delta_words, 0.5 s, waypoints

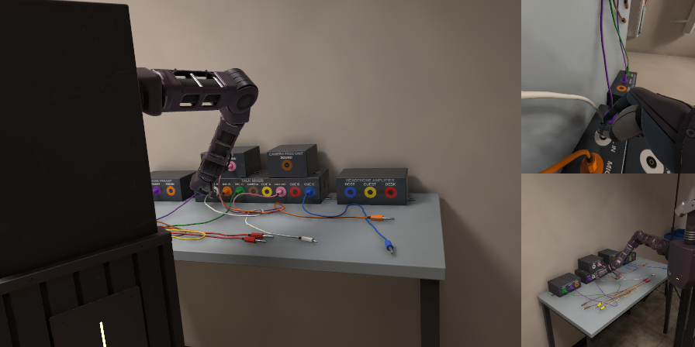R -197 319 1378, 27 62 73, -94 0 35, 0, tips 13 30 104, 14 45 105, 5 36 61, -8 33 55, -18 33 50. Base. Camera 363, -2 19 98, 100 8 0

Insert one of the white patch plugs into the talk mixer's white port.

R right 2 up 1 away 7 tipaway 0t501513495i502487495m500500494r500500496l501500496 B500500500
